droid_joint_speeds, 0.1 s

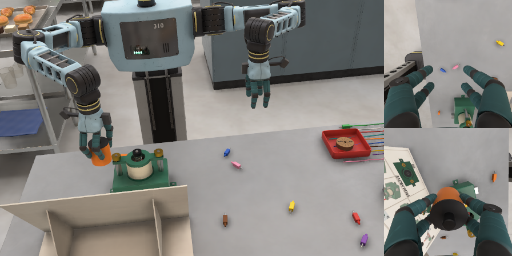R joints 105 31 -103 77 -77 87 61, 554 -159 201, 1 0 -100, -96 29 -1, 38, tips 19 -26 130, 19 28 131, -19 28 131, -19 -27 131. L joints 112 75 -99 114 -80 99 39, 414 325 236, 0 0 -100, 100 0 0, 54, tips 19 35 131, 19 -35 131, -19 -35 131, -19 34 131. Torso joints 685. Base. Camera 1477 75 885, -82 3 -57, 8 99 -6

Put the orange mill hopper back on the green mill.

[0.00, -0.36, 0.16, 0.13, 0.05, 0.01, -0.16, 0.79, 0.000, 0.000, 0.000, 0.000, 0.000, 0.000, 0.000, 0.000, 0.000, 0.000, 0.000, 0.000, 0.00, 0.00, 0.00, 0.00, 0.00, 0.00, 0.01, 0.51, 0.000, 0.000, 0.000, 0.000, 0.000, 0.000, 0.000, 0.000, 0.000, 0.000, 0.000, 0.000, 0.000, 0.000, 0.000, 0.00]
